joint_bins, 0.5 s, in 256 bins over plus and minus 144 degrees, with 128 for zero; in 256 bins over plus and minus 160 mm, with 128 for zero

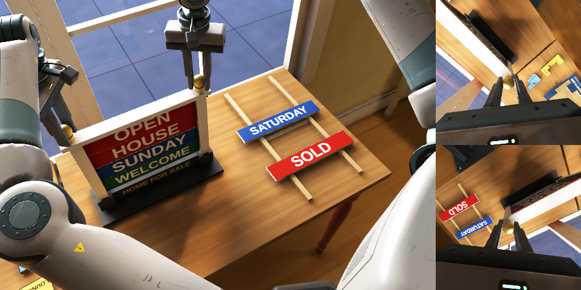R joints 121 26 -116 89 118 -80 114, 643 -145 339, 0 0 -100, 86 51 0, 30. L joints 101 18 -87 53 -86 101 -111, 771 168 338, 0 0 -100, -54 84 0, 31. Torso joints 717. Base. Camera 179 340 951, 39 -47 -79, -78 -63 -2

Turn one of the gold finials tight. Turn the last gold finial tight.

129 128 127 128 129 129 139 40 128 128 128 128 128 128 116 41 128 128 128 128
